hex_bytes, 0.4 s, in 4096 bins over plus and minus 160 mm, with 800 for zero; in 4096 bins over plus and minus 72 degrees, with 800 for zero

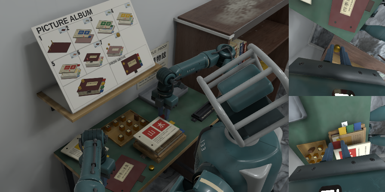R 86 878 1005, 0 100 1, 74 1 -68, 24. L -151 865 640, 1 100 -1, 91 -1 -42, 21. Base. Camera 970, 0 61 79, 100 0 0

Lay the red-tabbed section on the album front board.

3547FF78680A7F2810FFD800800800800800800FFF800800800
